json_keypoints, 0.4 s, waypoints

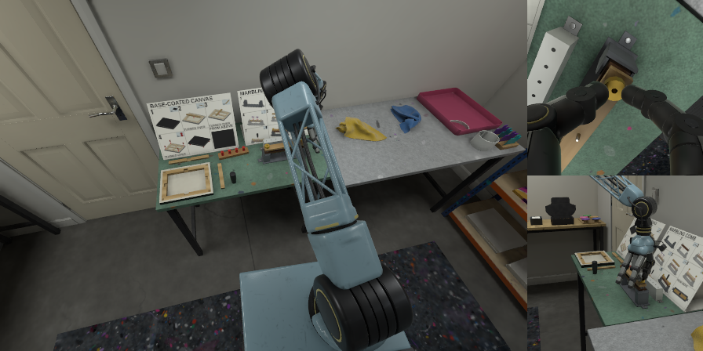R 856 -142 128, 0 0 -100, -83 -57 0, 12, tips 0 -19 175, 30 106 171, 0 17 177, -30 110 169. Camera 14 193 955, 60 -8 -80, -14 -99 0
{"arm": {"points": [855.8, -142.1, 247.8, 868.9, -132.5, 127.8, 842.2, -150.8, 127.8], "thumb": [0.0, -18.9, 175.2], "index": [30.3, 105.6, 170.6], "middle": [0.0, 16.8, 176.7], "ring": [-30.3, 109.7, 169.1]}}

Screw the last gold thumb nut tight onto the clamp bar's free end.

{"arm": {"points": [855.7, -140.9, 244.8, 865.2, -140.5, 124.8, 844.8, -140.2, 124.9], "thumb": [0.0, -17.4, 174.2], "index": [30.3, 105.3, 170.8], "middle": [0.0, 13.4, 175.9], "ring": [-30.3, 113.8, 165.9]}}
